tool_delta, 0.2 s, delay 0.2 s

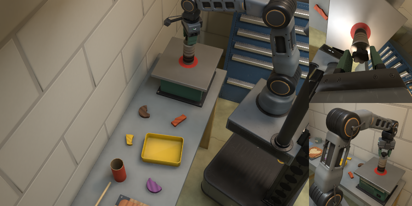R 121 981 1117, 0 100 0, -26 0 97, 48. Camera 1287, -3 79 61, 100 4 0

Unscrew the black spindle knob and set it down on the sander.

R500500499500500500462
